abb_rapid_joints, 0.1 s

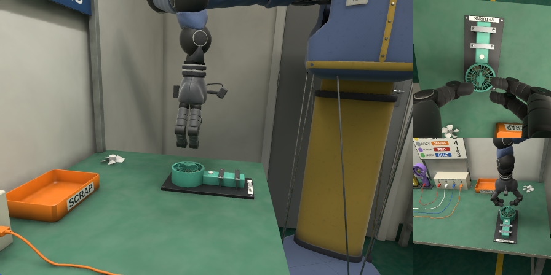R joints 77 58 -94 106 -78 -11 118, 678 -390 114, 0 -1 -100, 94 35 0, 29, tips 0 -27 159, 15 25 160, -15 25 160. Torso joints 824. Base. Camera 1256 -57 304, -87 -43 -25, -46 89 5
MoveAbsJ [77.2,57.6,-94.2,106.4,-77.7,-11.4,117.6], vmax, fine, tool0;
g_MoveTo 29.4;
Set_thumb [0.0,-26.8,158.7];
Set_index [15.2,25.1,160.0];
Set_middle [-15.2,25.1,160.0];
Set_torso [824.1];
Set_base [0.0,0.0,0.0];

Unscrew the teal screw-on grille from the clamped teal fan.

MoveAbsJ [77.9,57.3,-98.5,105.6,-74.0,-11.9,116.9], vmax, fine, tool0;
g_MoveTo 29.6;
Set_thumb [0.0,-26.6,158.7];
Set_index [15.2,25.4,159.8];
Set_middle [-15.2,25.4,159.8];
Set_base [0.0,0.2,0.0];
